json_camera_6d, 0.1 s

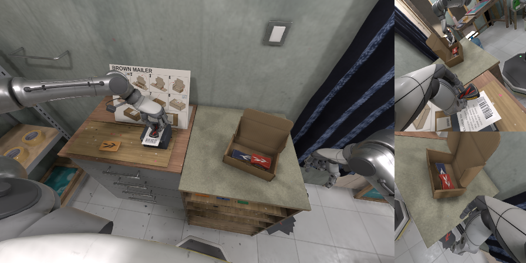R 445 166 592, 9 85 51, -27 -47 84, 42, tips 12 11 134, 16 91 135, 7 47 80, -11 43 71. L -179 -17 691, -3 62 79, -99 -12 6, 16, tips 16 -36 133, 24 -67 135, 6 -69 134, -12 -66 132. Base. Head 15 50. Camera 1538, 0 -64 -77
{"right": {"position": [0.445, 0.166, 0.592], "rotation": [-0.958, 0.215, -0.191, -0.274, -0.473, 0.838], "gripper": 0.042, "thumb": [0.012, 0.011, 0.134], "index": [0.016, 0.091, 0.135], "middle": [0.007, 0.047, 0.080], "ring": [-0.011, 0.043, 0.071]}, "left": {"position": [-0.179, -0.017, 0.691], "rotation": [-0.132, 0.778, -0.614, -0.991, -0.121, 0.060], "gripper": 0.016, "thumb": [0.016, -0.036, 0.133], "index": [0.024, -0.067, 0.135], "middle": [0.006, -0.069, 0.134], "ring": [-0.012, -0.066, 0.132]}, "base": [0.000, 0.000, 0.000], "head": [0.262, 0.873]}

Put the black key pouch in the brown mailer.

{"right": {"position": [0.445, 0.166, 0.592], "rotation": [-0.958, 0.214, -0.192, -0.274, -0.473, 0.837], "gripper": 0.043, "thumb": [0.012, 0.010, 0.134], "index": [0.017, 0.091, 0.136], "middle": [0.007, 0.047, 0.080], "ring": [-0.011, 0.043, 0.071]}, "left": {"position": [-0.123, -0.002, 0.686], "rotation": [0.007, 0.779, -0.627, -1.000, -0.014, -0.028], "gripper": 0.003, "thumb": [0.016, -0.037, 0.133], "index": [0.024, -0.066, 0.135], "middle": [0.006, -0.067, 0.134], "ring": [-0.012, -0.064, 0.132]}, "base": [0.000, 0.000, 0.000], "head": [0.261, 0.873]}
